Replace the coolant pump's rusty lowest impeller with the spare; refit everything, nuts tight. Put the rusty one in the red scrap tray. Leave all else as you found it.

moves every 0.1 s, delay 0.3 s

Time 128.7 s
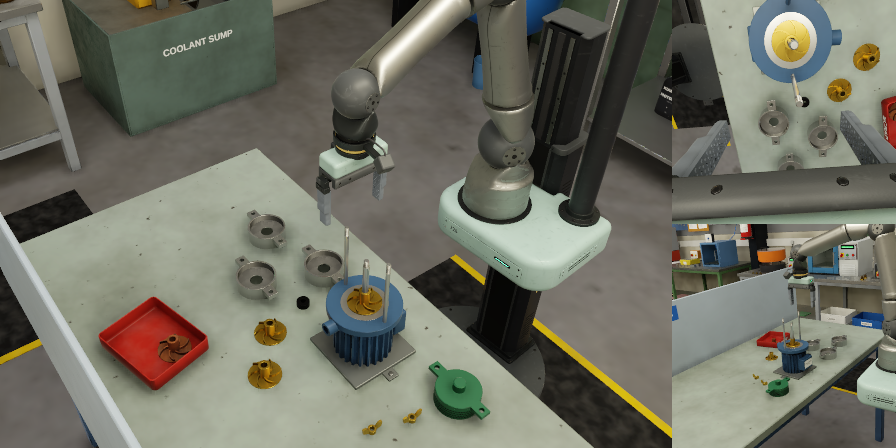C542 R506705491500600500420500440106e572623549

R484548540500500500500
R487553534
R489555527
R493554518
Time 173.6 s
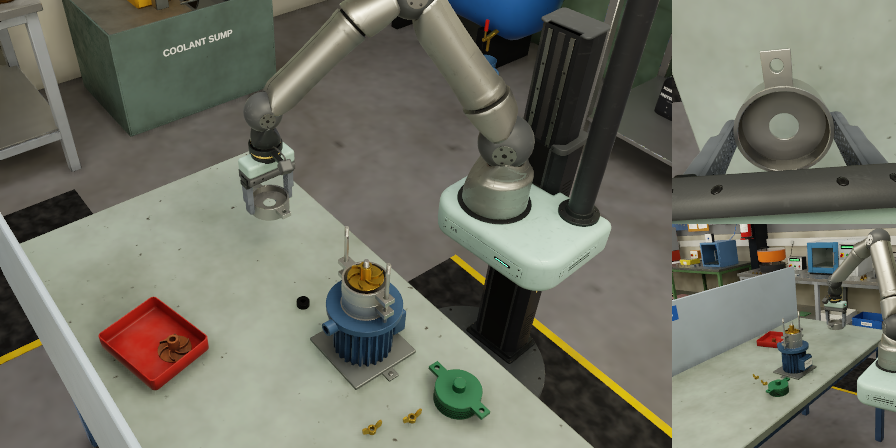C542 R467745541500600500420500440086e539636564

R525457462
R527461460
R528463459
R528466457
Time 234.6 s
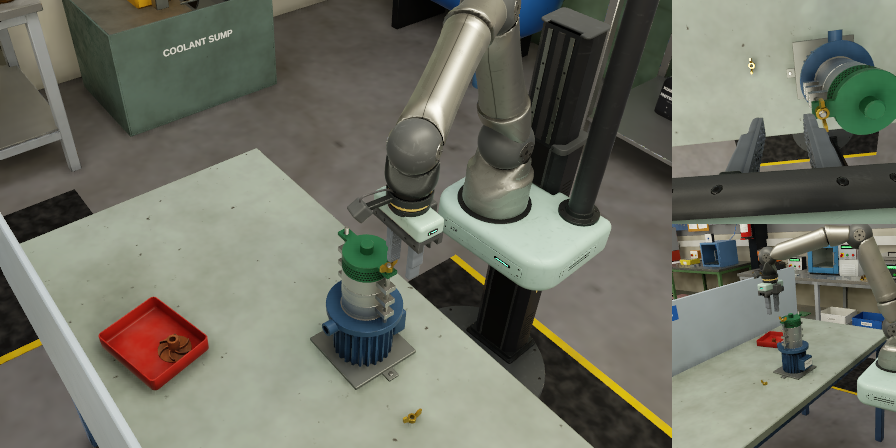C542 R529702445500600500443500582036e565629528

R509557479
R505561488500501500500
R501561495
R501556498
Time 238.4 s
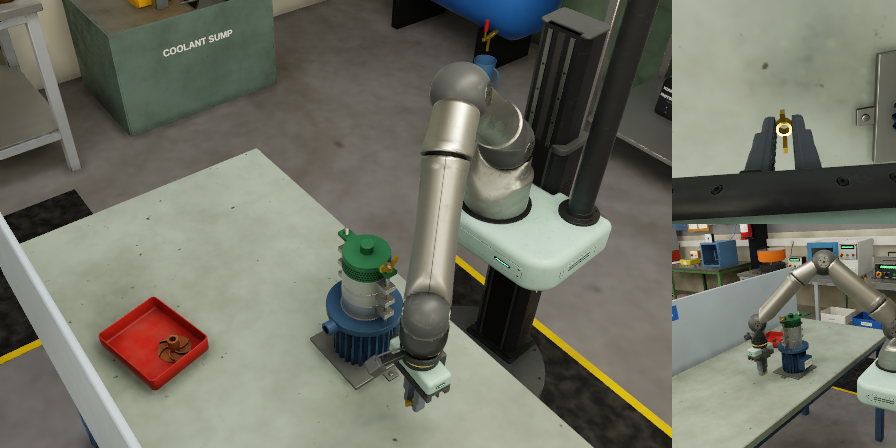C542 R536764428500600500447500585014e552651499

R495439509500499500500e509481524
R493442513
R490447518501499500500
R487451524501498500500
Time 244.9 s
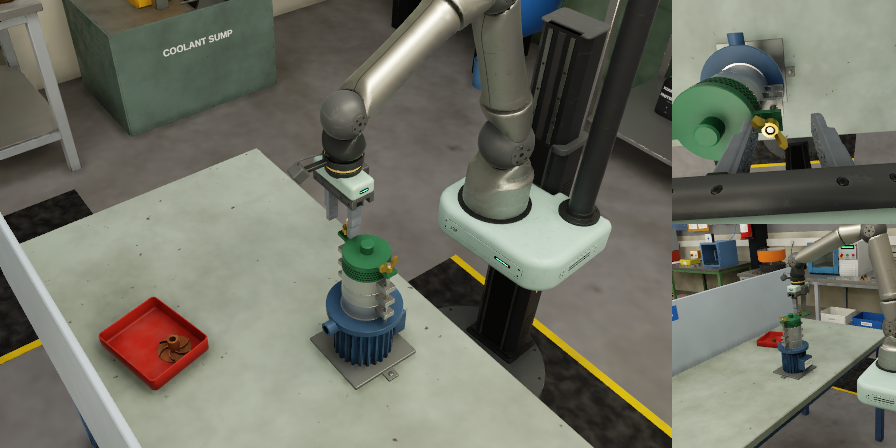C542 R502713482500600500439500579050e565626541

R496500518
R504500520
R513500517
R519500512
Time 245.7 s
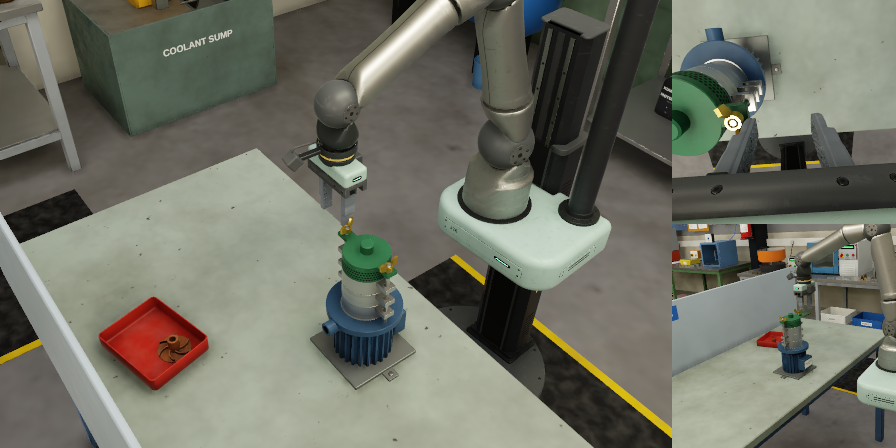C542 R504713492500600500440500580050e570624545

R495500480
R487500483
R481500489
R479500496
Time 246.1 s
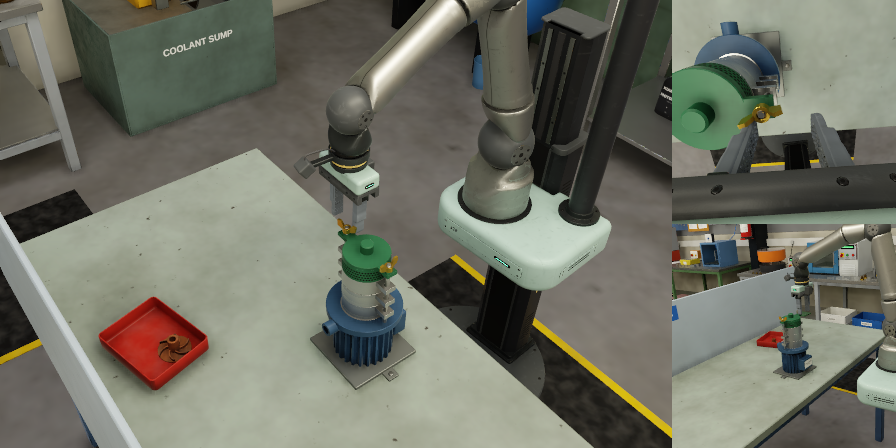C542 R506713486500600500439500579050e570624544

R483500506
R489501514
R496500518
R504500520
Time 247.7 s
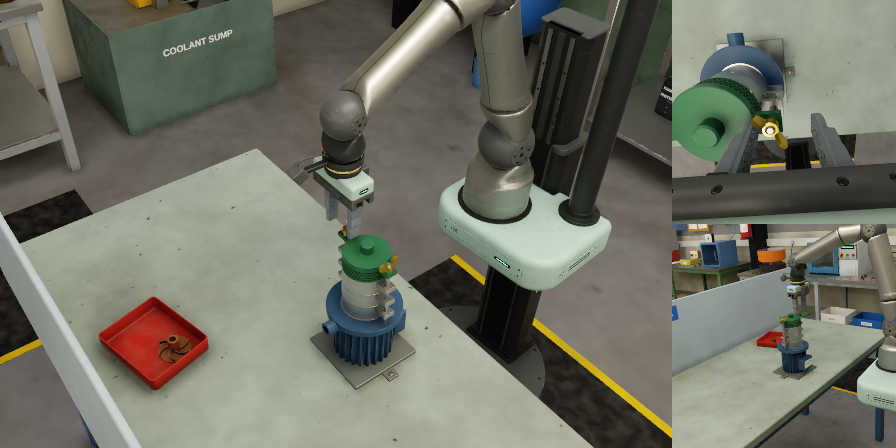C542 R502713482500600500439500579050e565626541

R496499518
R504500520
R514500517
R519500512
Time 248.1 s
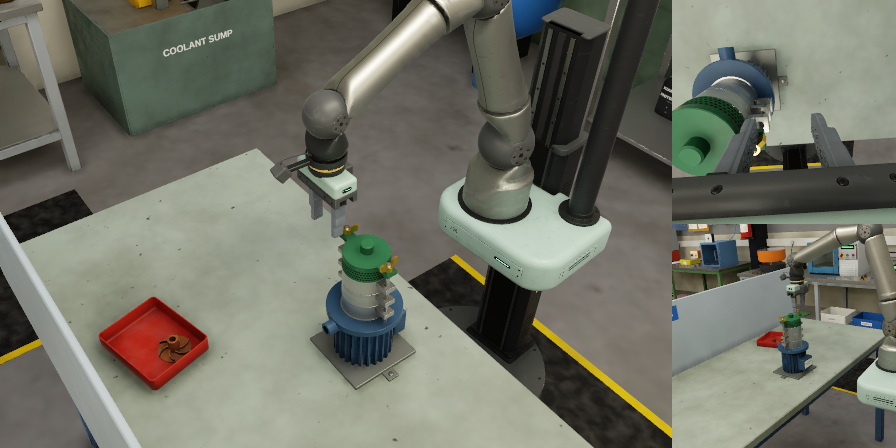C542 R497713487500600500439500579050e563626542

R520500504
R518500494
R511500487
R505500482
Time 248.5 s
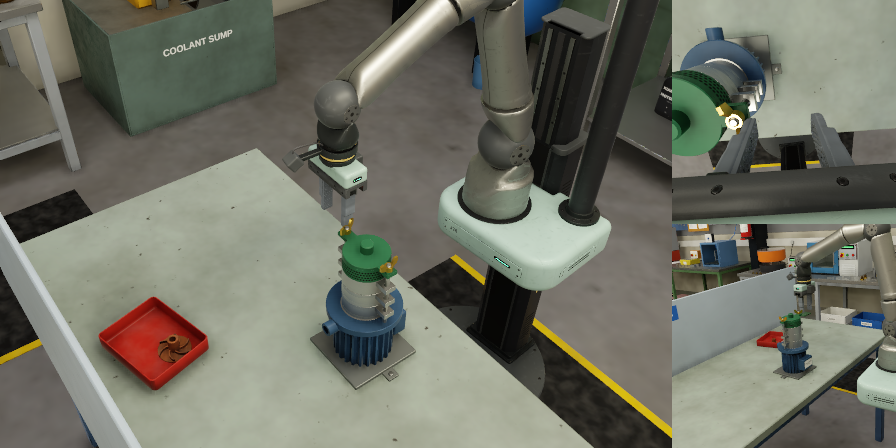C542 R503713492500600500440500580050e569624545

R495500480
R487500482
R482500489
R480501496
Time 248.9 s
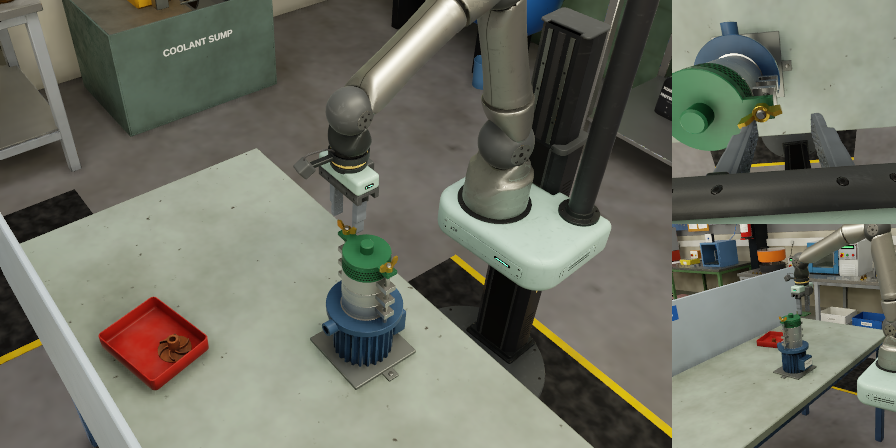C542 R506713486500600500439500579050e570624544

R492500500
R509500499
R519500497
R517500496
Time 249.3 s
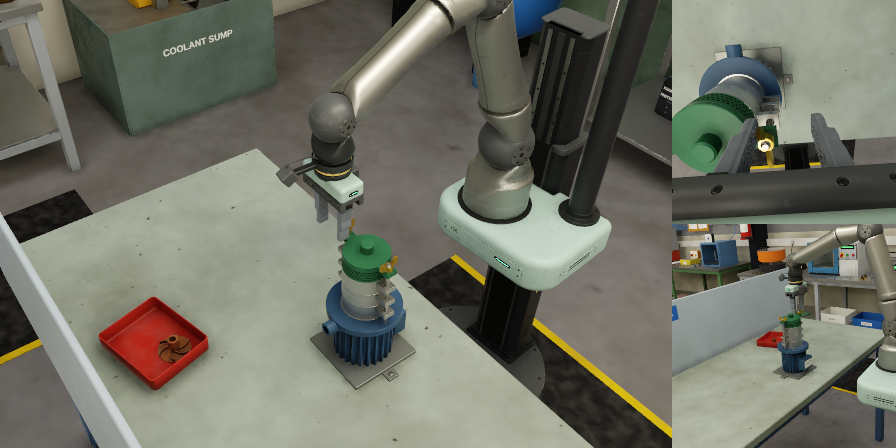C542 R499713482500600500439500579050e563626540

R510500497
hold
hold
hold
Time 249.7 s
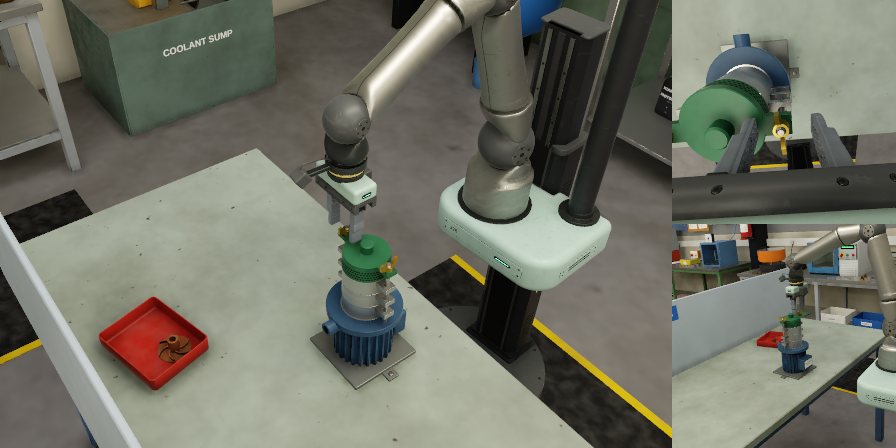C542 R506713481500600500439500579050e567625541

R500500500500500500460
R500500500500500500460
R500500500500500500461
hold
R500500500500505500500
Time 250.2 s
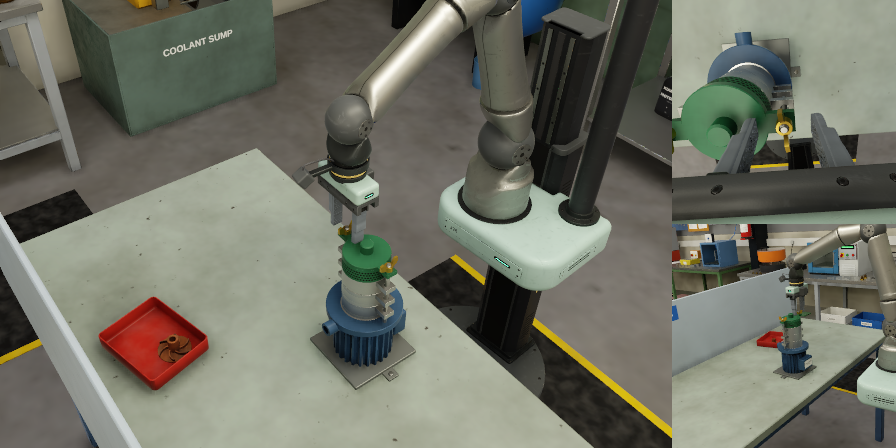C542 R506713481500600500439500579023e567625541

R500500500500517500500
R500500500500528500500
R500500500500532500500
R500500500500532500500
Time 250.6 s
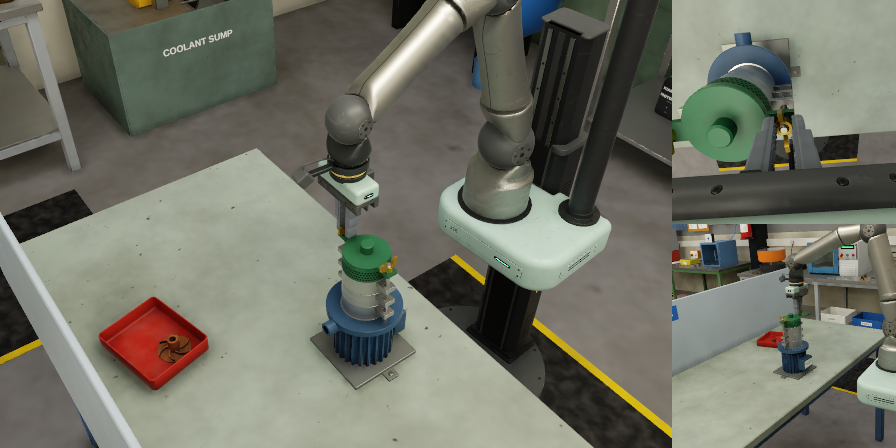C542 R506713481500600500444500583014e567625541

R500500500500532500500
R500500500500530500500
R500500500500522500500
R500500500500514500500
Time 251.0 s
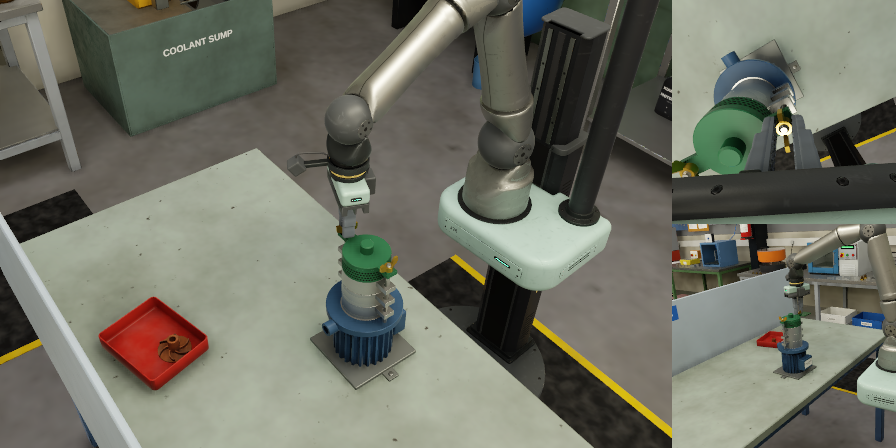C542 R506713481500600500482500598014e568625541

R500500500500511500500
R500500500500511500500
R500500500500511500500
R500500500500511500500
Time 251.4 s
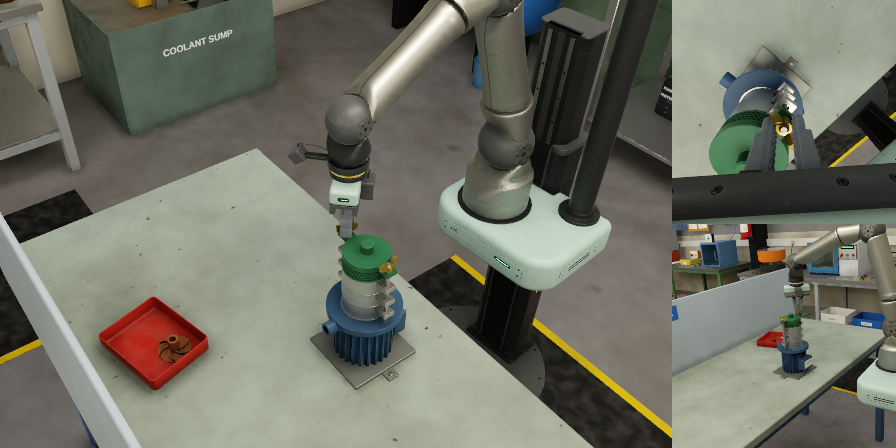C542 R506713481500600500516500599015e568625540

R500500500500512500500
R500500500500512500500
R500500500500512500500
R500500500500512500500
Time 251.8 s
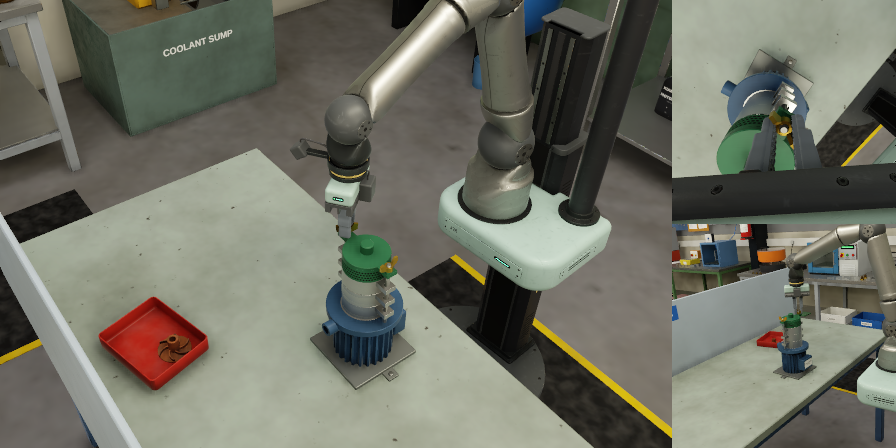C542 R506713481500600500530500595014e568625540

R500500500500512500500
R500500500500512500500
R500500500500512500500
R500500500500497500500
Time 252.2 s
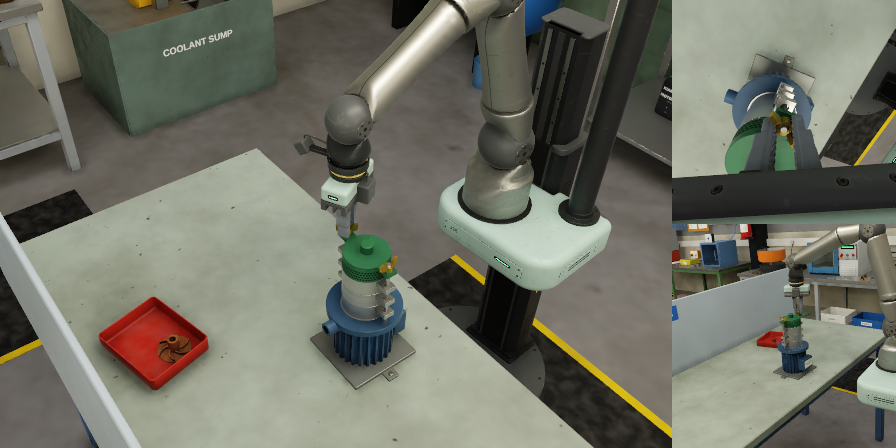C542 R506713481500600500547500588014e569625540

R500500500500492500500
hold
hold
hold
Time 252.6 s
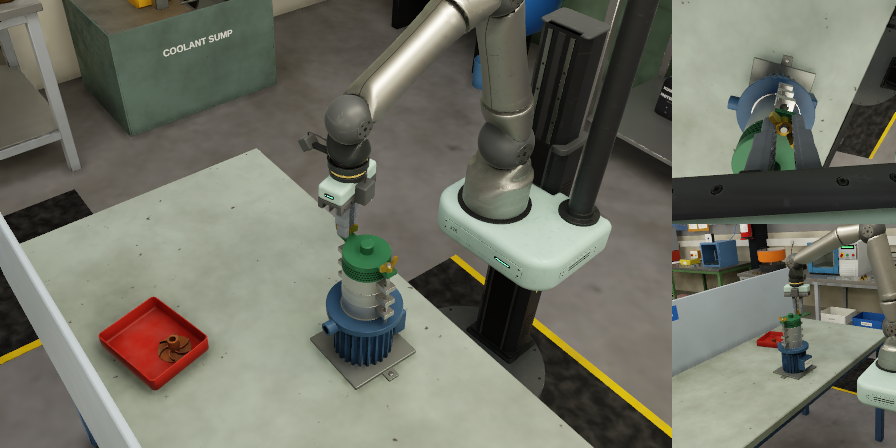C542 R506713481500600500551500586015e569625540

R500500500500499500518
hold
hold
hold
R500497500
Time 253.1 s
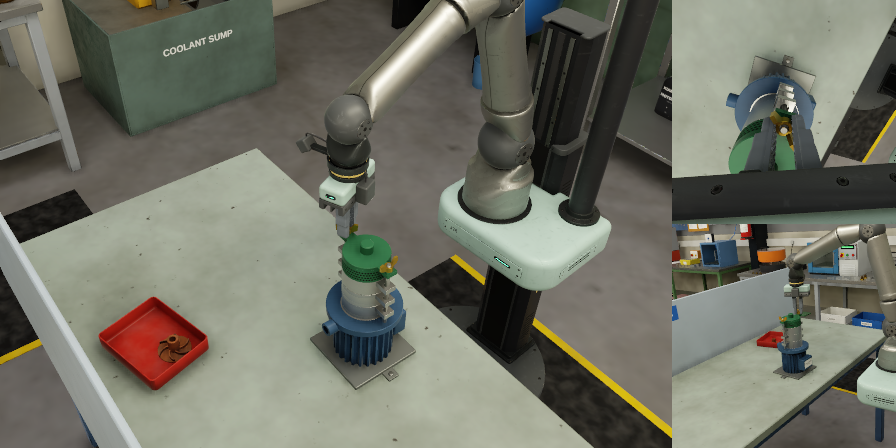C542 R506713481500600500550500587033e569625540

R500490500
R501482499500498500503
R501474499500493500500
R505470494500485500500
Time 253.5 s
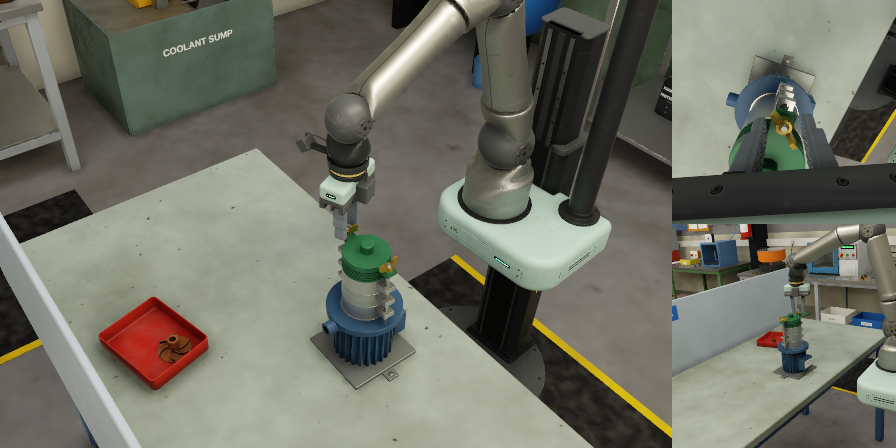C542 R506712481500600500549500587033e569625540

R511469485500474500500
R518472475500465500500
R524479468500459500500
R526488465500457500500
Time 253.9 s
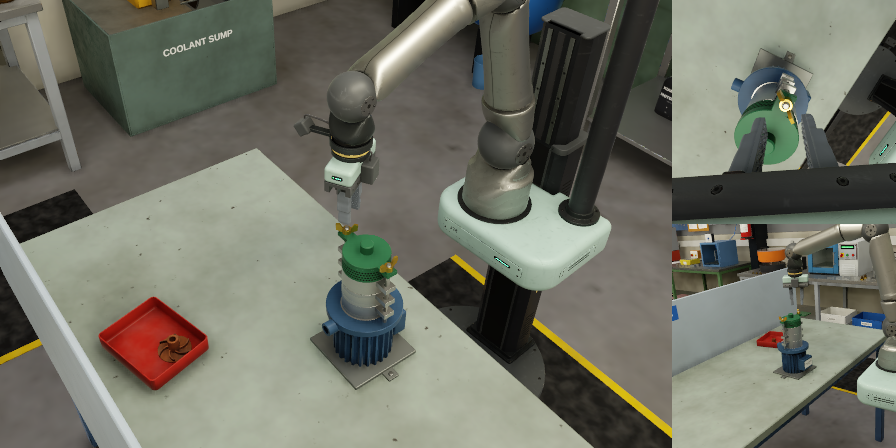C542 R508701479500600500534500594033e571624541

R525498467501456500500
R520509473501459500500
R514518481500465500500
R509525488499474500500
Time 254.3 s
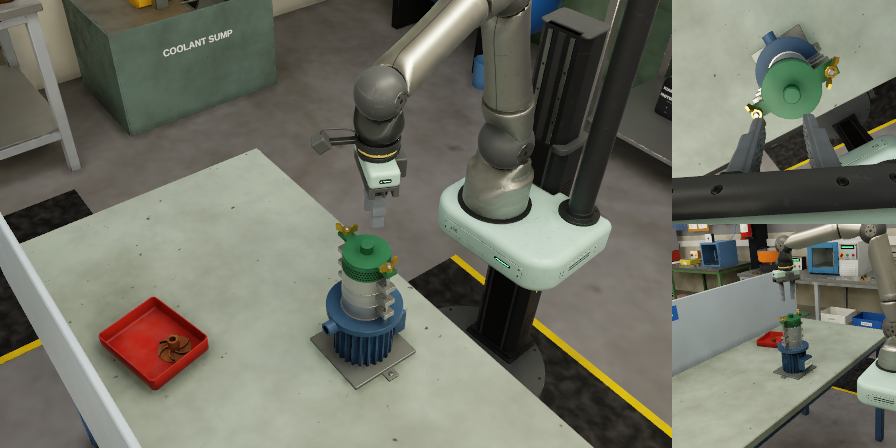C542 R519693464500600500464500593036e571625537

R504530495499487500500
R501530499500496500500
R499527501
R499521500
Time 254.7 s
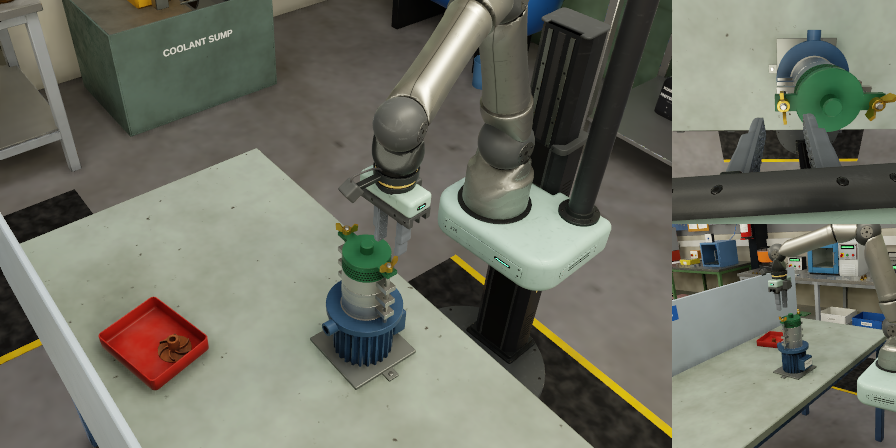C542 R524703458500600500431500573036e569626534

R500514500
R500507500
R500503500
hold
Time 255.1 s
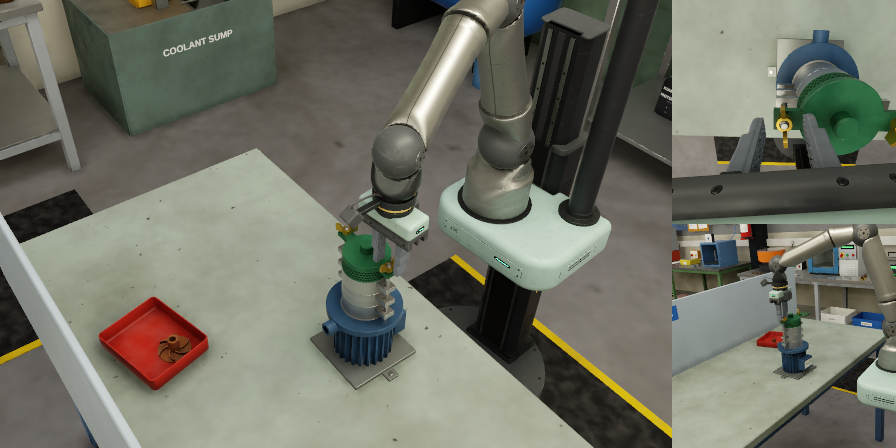C542 R524713458500600500431500572036e567627533

hold
hold
R500500500500500500464
hold
hold
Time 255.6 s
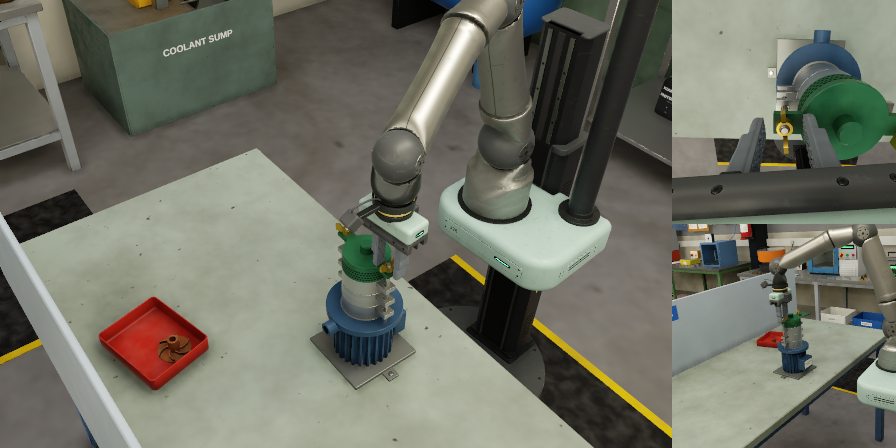C542 R524714458500600500431500572036e567627533

R501500500
R501500500500506500500
R501500500500517500500
R501500500500526500500
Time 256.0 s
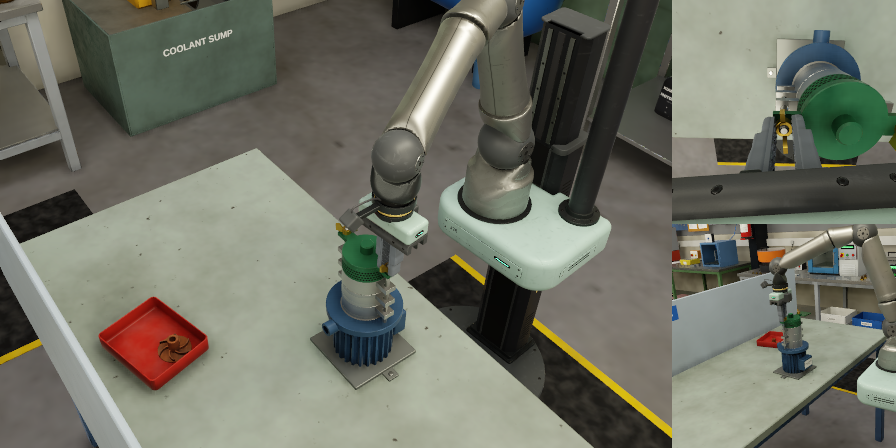C542 R524714458500600500431500572014e567627533

R500500500500530500500
R500500500500531500500
R500500500500531500500
R500500500500527500500
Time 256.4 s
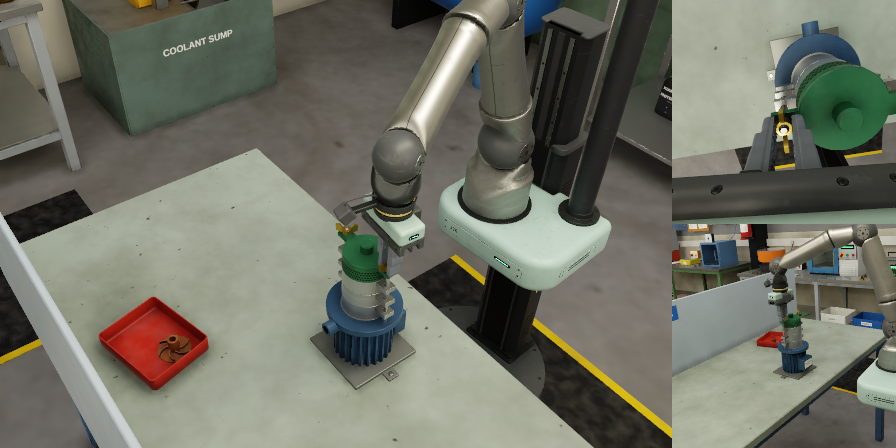C542 R524714458500600500458500591014e568627532

R500500500500518500500
R500500500500512500500
R500500500500510500500
R500500500500510500500
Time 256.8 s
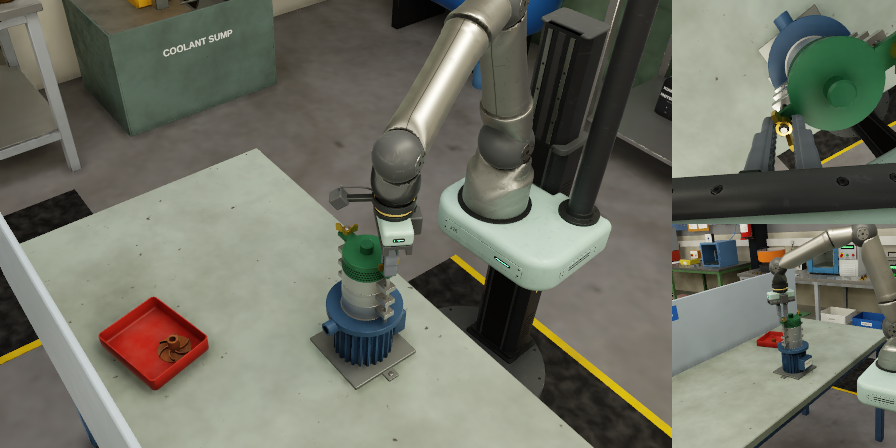C542 R524714458500600500495500600015e569627531

R500500500500511500500
R500500500500511500500
R500500500500511500500
R500500500500511500500
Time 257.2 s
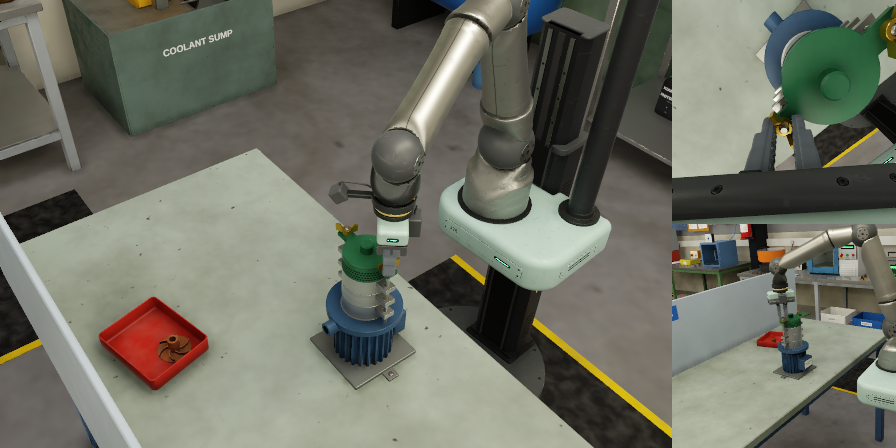C542 R524714458500600500507500600015e569627531

R500500500500511500500
R500500500500512500500
R500500500500512500500
R500500500500511500500
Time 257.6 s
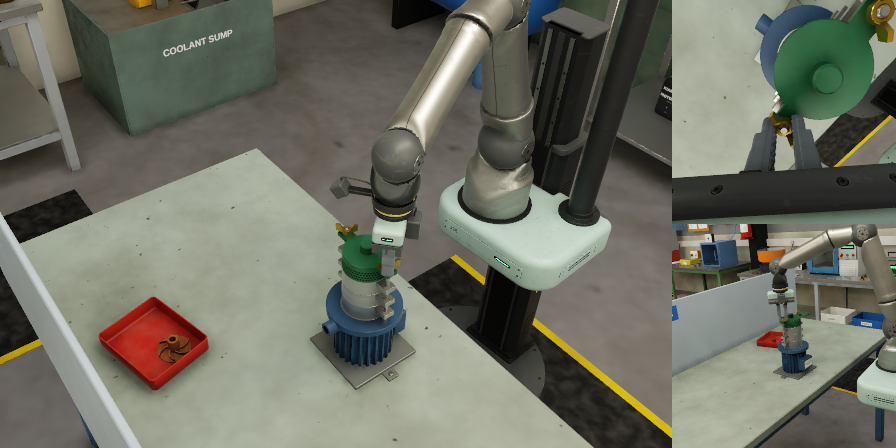C542 R524714458500600500522500598015e569627531

R500500500500511500500
R500500500500512500500
R500500500500500500500
R500500500500495500500
